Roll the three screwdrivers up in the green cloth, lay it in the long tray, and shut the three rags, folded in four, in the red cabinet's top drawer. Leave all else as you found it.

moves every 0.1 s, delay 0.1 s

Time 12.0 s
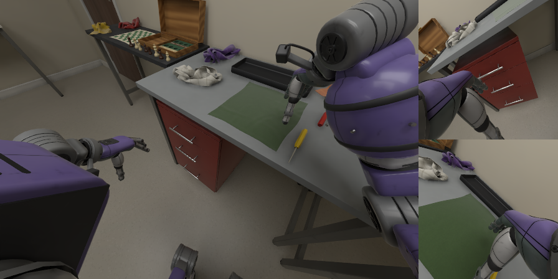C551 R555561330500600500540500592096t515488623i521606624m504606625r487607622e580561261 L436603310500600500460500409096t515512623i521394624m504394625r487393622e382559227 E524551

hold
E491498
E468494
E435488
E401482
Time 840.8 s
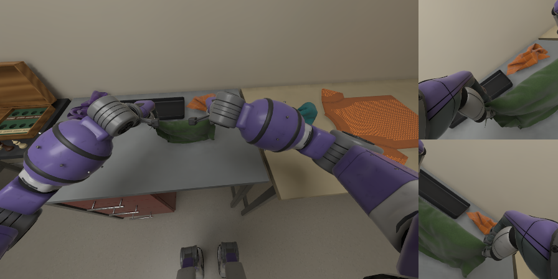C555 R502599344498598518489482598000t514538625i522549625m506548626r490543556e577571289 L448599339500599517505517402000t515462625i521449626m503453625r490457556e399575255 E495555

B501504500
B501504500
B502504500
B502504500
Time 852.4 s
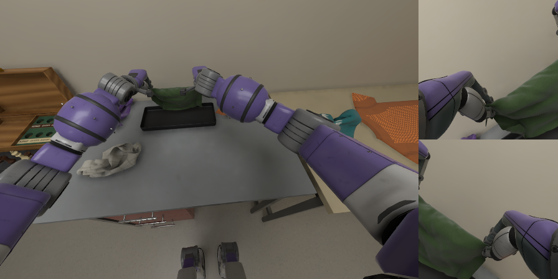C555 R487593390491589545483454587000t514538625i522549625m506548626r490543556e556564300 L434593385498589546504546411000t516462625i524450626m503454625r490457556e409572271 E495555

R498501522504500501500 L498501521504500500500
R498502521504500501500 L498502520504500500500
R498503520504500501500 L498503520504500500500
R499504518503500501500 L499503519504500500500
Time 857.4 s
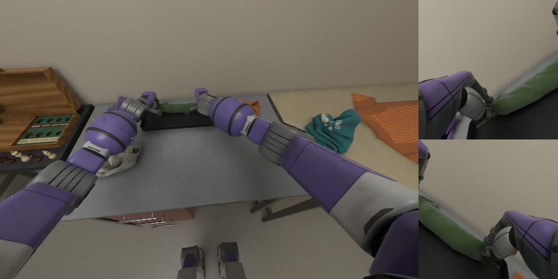C555 R487621391492592539483460590000t514538625i522549625m506548626r490543556e545571296 L433621387498592540505540408000t516462625i524450626m503454625r490457556e419578273 E495555

hold
hold
hold
hold
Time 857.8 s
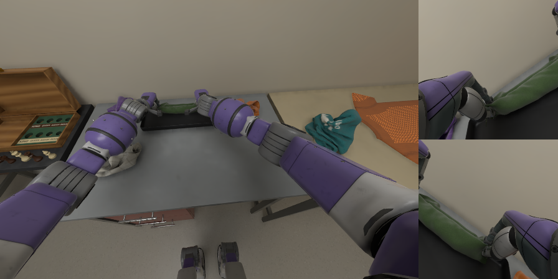C555 R487622391492592538483461590000t514538625i522549625m506548626r490543556e545571296 L433622386498592539505539408000t516462625i524450626m503454625r490457556e419578273 E495555

L500500500
hold
hold
hold
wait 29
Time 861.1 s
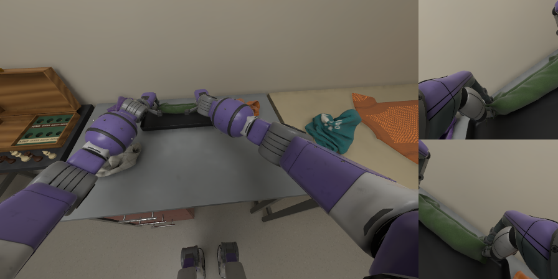C555 R487622391492592538483461590000t514538625i522549625m506548626r490543556e545571296 L433622386498592539505539408000t516462625i524450626m503454625r490457556e419578273 E495555

hold
hold
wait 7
R500502499 L500502500
R501504498 L500504499
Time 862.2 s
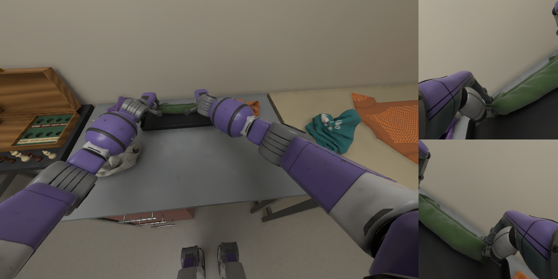C555 R487622391492592538483461590000t514538625i522549625m506548626r490543556e545571296 L433622386498592539505539408000t516462625i524450626m503454625r490457556e419578273 E495555

R501506497 L501506497499500500500
R500506497499500499500 L500506497
R500506497 L500506497
R500506497499500500500 L500507497499500500500
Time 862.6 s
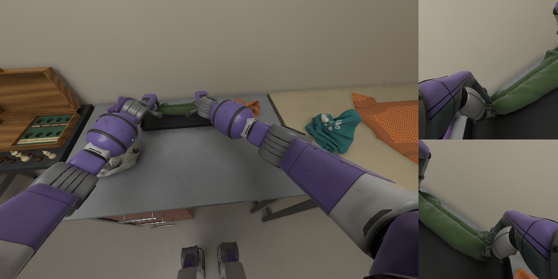C555 R487624390493592538483462591000t514538625i522549625m506548626r490543556e544572295 L433624386498592538505538408000t516462625i524450626m503454625r490457556e419579272 E495555

R501507497498500500500 L501507497498500500500e497499500
R500506498 L501506497e497498501
R500506498498500499500 L500505497498500500500e499499500
R500505497 L500504498
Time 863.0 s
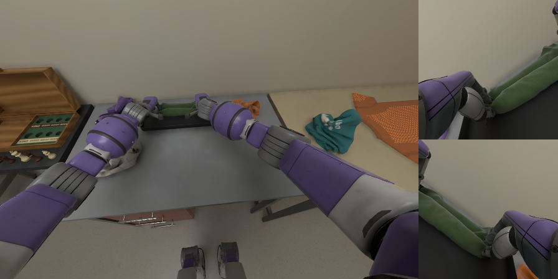C555 R487627389493593536483464591000t514538625i522549625m506548626r490543556e544572295 L434627384498593536505536407000t516462625i524450626m503454625r490457556e418579272 E495555

R501504498498500500500 L500504498498500500500
R500503499 L500503498
L500502499
hold
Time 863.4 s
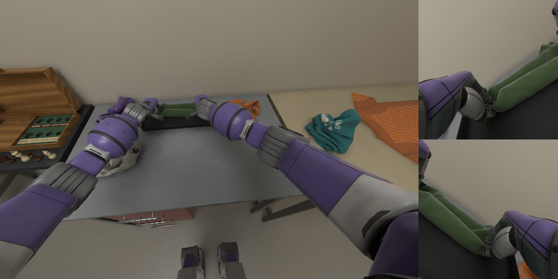C555 R487628388493594534482466592000t514538625i522549625m506548626r490543556e544572295 L434628383498594534505534406000t516462625i524450626m503454625r490457556e419579272 E495555

hold
hold
hold
hold
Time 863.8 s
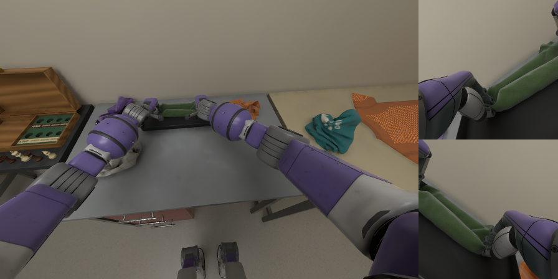C555 R487629388493594534482466592000t514538625i522549625m506548626r490543556e544573295 L434628383498594534505534406000t516462625i524450626m503454625r490457556e419579272 E495555

hold
hold
hold
hold
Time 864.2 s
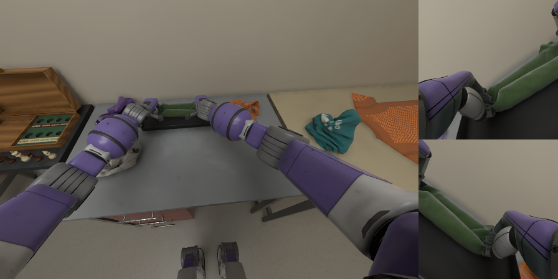C555 R487629388493594534482466592000t514538625i522549625m506548626r490543556e544573295 L434628383498594534505534406000t516462625i524450626m503454625r490457556e419579272 E495555

hold
hold
hold
hold
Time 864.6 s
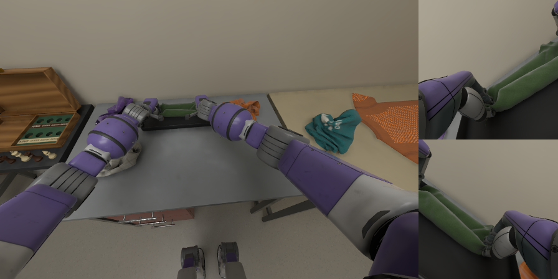C555 R487629388493594534482466592000t514538625i522549625m506548626r490543556e544573295 L434628383498594534505534406000t516462625i524450626m503454625r490457556e419579272 E495555

hold
hold
hold
hold
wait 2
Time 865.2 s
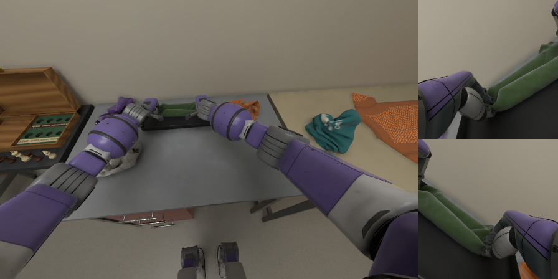C555 R487629388493594534482466592000t514538625i522549625m506548626r490543556e544573295 L434628383498594534505534406000t516462625i524450626m503454625r490457556e419579272 E495555

R501500498 L500501499
R501500497 L500501498499500500500
R501500496499500500500 L500501496
R500500495 L501500495499500500500
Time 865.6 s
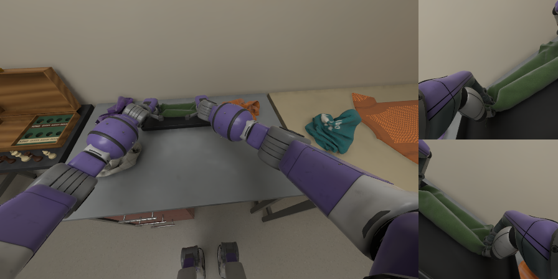C555 R487629387493594534482466592000t514538625i522549625m506548626r490543556e545573295 L434628383498594534505534406000t516462625i524450626m503454625r490457556e418579272 E495555

R500500495499500499500 L500500494499500500500
R500499495499500499500 L500500494499500500500
R500499495498500500500 L500500495498500500500
R501500494 L501500495
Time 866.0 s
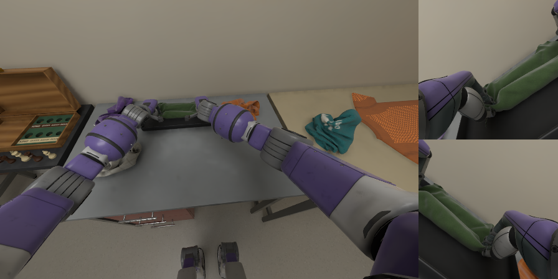C555 R487628385494594532482467593000t514538625i522549625m506548626r490543556e546574294 L434628380498595533505533406000t516462625i524450626m503454625r490457556e417580270 E495555

R501500496499500500500 L500500496
R500500497 L500500497
hold
R500500499 L500500499
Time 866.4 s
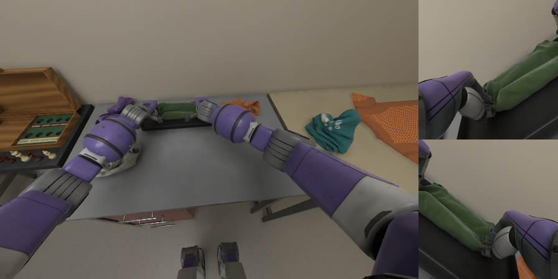C555 R488628383494595531482469593000t514538625i522549625m506548626r490543556e548574294 L434628379498595531505531405000t516462625i524450626m503454625r490457556e416580269 E495555

hold
hold
hold
hold
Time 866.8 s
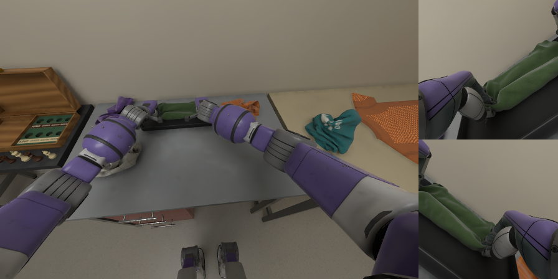C555 R488628383494595531482469593000t514538625i522549625m506548626r490543556e548574294 L434628378498595531505531405000t516462625i524450626m503454625r490457556e416580268 E495555

hold
hold
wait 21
R500497500 L500497500
R500494500500501500500 L500494500
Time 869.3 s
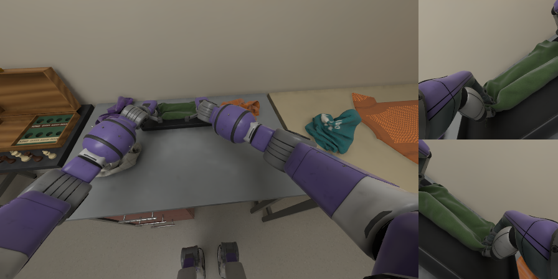C555 R488628383494595531482469593000t514538625i522549625m506548626r490543556e548574294 L434628378498595531505531405000t516462625i524450626m503454625r490457556e416580268 E495555

R500490500e503495504 L500490500
R500488500500501500500e504494504 L500488500
R500486501500502500500e504495504 L500486500
R501486500e503496503 L500486500
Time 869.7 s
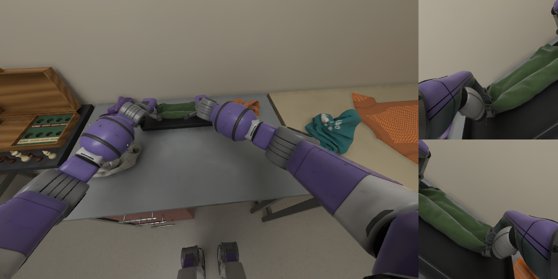C555 R487624383494595531483469593000t514538625i522549625m506548626r490543556e550573295 L434624378498595531505531405000t516462625i524450626m503454625r490457556e414579268 E495555

R500485500e504496503 L500485500
R500482500500501500500 L500482500
R500481498 L500481498
R500477496 L500477497
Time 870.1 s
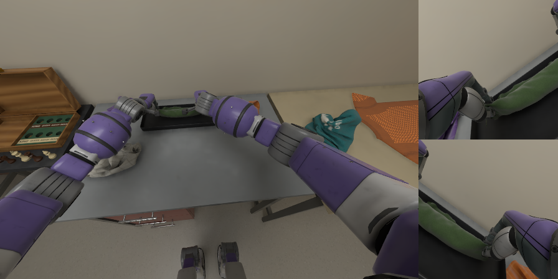C555 R488618383495595531485469594000t514538625i522549625m506548626r490543556e551571296 L434618378498595531505531405000t516462625i524450626m503454625r490457556e412577268 E495555

R501477494 L501476494
R502476493 L501475493
R502477492 L502478491
R501481491 L501482490
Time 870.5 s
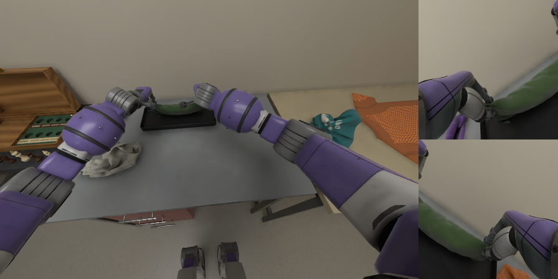C555 R488608381495595531486469594000t514538625i522549625m506548626r490543556e555569297 L434608376498595531505532405000t516462625i524450626m503454625r490457556e409575268 E495555

R501486490 L502487490499500500500e490495496
R502492489e509497500 L502492489e491496495
R504496486499500499500 L503496486498500499500
R505499483498500499500 L505499483
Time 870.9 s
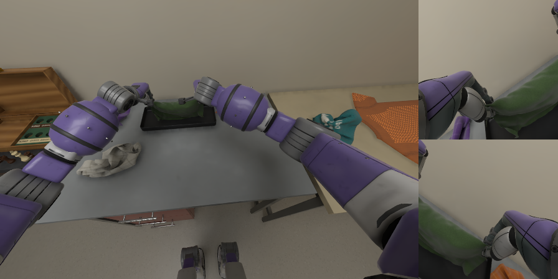C555 R489602376495595531486469594000t514538625i522549625m506548626r490543556e559568297 L435602371498595531505531405000t516462625i524450626m503454625r490457556e405574266 E495555

R506501479497500500500 L506500480498500500500
R506500479498500500500 L507500479498500500500
R507502480497500499500 L506501480497500500500
R506504483497500499500 L506504483497500500500
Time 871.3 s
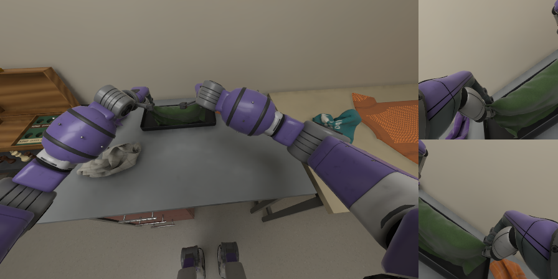C555 R491601368495596528485471595000t514538625i522549625m506548626r490543556e564570295 L438601363499596529505529404000t516462625i524450626m503454625r490457556e402575261 E495555

R506508484497500500500 L506507484497501500500
R506511485497500500500 L506511484497501500500
R507513485497500499500 L506513485497500500500
R506514485497500499500e509504494 L507514486497500500500
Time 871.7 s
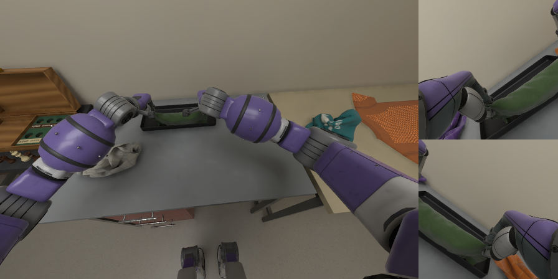C555 R494605361496597524485475596000t514538625i522549625m506548626r490543556e567572292 L440604356499597525505525403000t516462625i524450626m503454625r490457556e401576258 E495555

R506514485497500499500e509503494 L507514485497500500500
R507513485497500500500e509504493 L507514485497500500500
R506512485498500500500e509505492 L506512485497500499500
R506512485498500500500 L507512484
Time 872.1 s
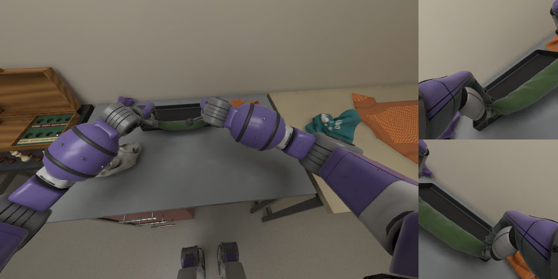C555 R496610354497598520485479597000t514538625i522549625m506548626r490543556e571574289 L443610350499598521505521402000t516462625i524450626m503454625r490457556e401578254 E495555

R507512484497500499500 L507511484498500500500
R507511484497500499500 L507512484497500500500
R507511484497500499500 L507511485497500500500
R506511485497500500500 L506511485497500500500
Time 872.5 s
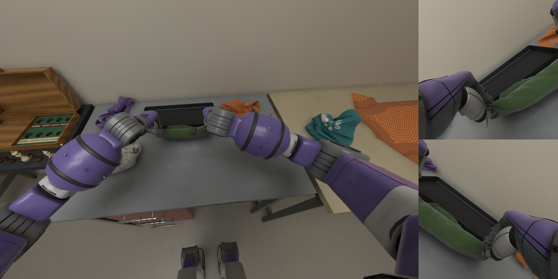C555 R499615347498599517485483597000t514538625i522549625m506548626r490543556e575576286 L446615343499598517505517402000t516462625i524450626m503454625r490457556e401580251 E495555

R506510485 L506510485498500500500
R506510485498500500500 L506510484497500500500
R506509484497500499500 L506509484497500500500e498501494
R506510484497500499500 L506509484497500500500e498501494
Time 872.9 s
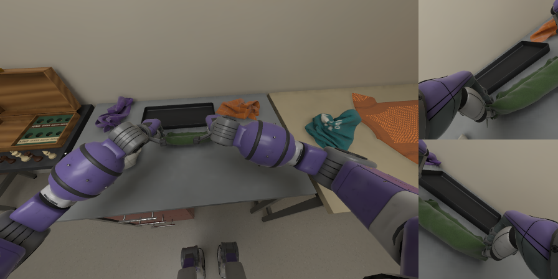C555 R502620341498599514485486598000t514538625i522549625m506548626r490543556e578578282 L448620336499599514505514401000t516462625i524450626m503454625r490457556e401582247 E495555

R506509485497500499500 L505509485497500500500e499502493
R505509485497500499500 L505509485497500500500e499502493
R504508485497500500500 L505509485497500500500
R505508485497500500500 L505508485497500499500
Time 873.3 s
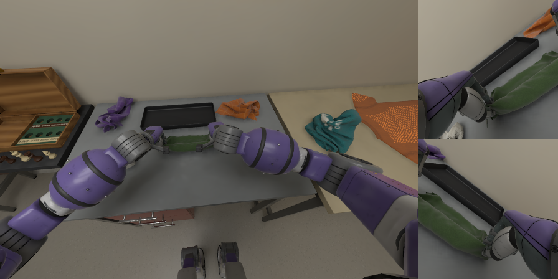C555 R504624334499600510485490598000t514538625i522549625m506548626r490543556e580580279 L451624329499600509505509401000t516462625i524450626m503454625r490457556e401583244 E495555

R505507486497500500500 L504506486497500499500
R504506486497500499500e506499497 L504506486497500500500
R504506486497500499500 L504506487497500500500
R504505488497500499500 L504506487497500500500
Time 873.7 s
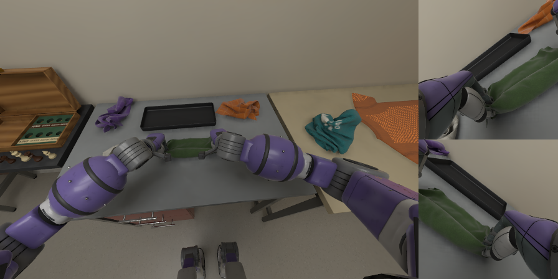C555 R506627328499600505485495599000t514538625i522549625m506548626r490543556e583580277 L453627323500600505505505400000t516462625i524450626m503454625r490457556e401584242 E495555

R503505488497500500500 L503505488497500500500
R503504489497500500500 L503504489497500500500
R502503491 L503503491
R501502493498500500500 L502502493499500500500
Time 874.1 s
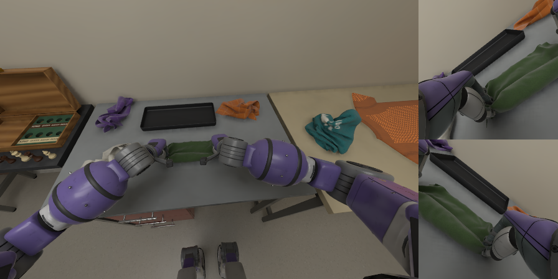C555 R508629322500600501485499599000t514538625i522549625m506548626r490543556e585581275 L454629318500600501505501400000t516462625i524450626m503454625r490457556e401584240 E495555

R501502496 L500501496499500500500
hold
hold
hold
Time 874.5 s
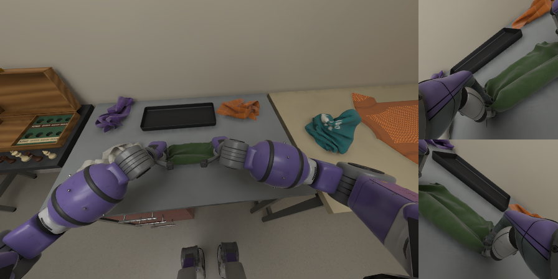C555 R508629320500600500485500599000t514538625i522549625m506548626r490543556e585581274 L454629316500600500505500400000t516462625i524450626m503454625r490457556e401584239 E495555

hold
hold
Rt503525490i498489495m499489494r500500501 Lt501477491i496512495m502508495r500500501
Rt502512495i501499499m500500497r500498504 Lt500489495i499498500m503498498r500501504
Rt501494498i502512501m501514500r500499506 Lt499506499i500488501m502484501r500503507
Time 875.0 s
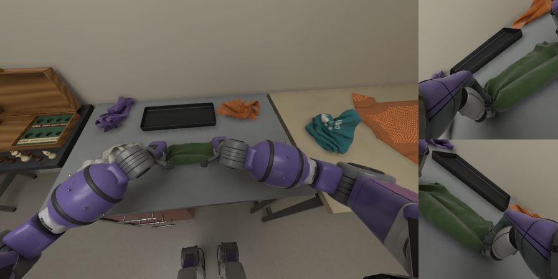C555 R508629320500600500485500599000t514538625i522549625m506548626r490543556e585581274 L454629316500600500505500400000t516462625i524450626m503454625r490457556e401584239 E495555

Rt500484499i501520500m500518500r500498508 Lt498515500i499482500m502479501r500501506
Rt500481500m500517500r500498507 Lt498519501i500483500m501482500r500501506
Rt500489501i500511499m500511500r500499504 Lt499511501i499489499m501489500
Rm500505500 Li500496499
